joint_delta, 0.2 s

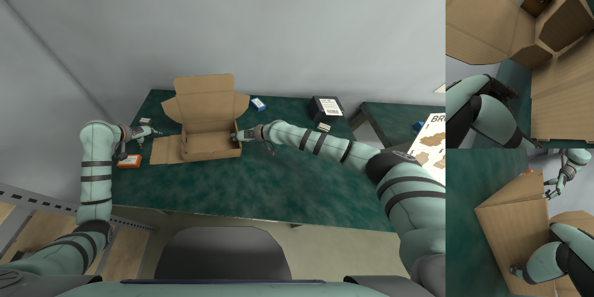R joints 56 47 -66 88 99 -25 -65, 552 -68 807, 53 20 -82, -9 98 18, 3, tips 10 38 103, 19 52 104, 4 55 105. L joints 21 22 14 102 75 -95 -20, 521 304 836, 25 4 -97, -67 72 -14, 58, tips 12 10 103, 13 -85 105, 5 -36 66. Torso joints 234. Base. Head 0 49. Camera 139 1 1346, 55 0 -83, 0 -100 0

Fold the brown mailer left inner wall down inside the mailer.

R493497501498494507486497t507527484i498483493m500489495 L500500500500500500500496t500497501i499504500m500500496 B500500500
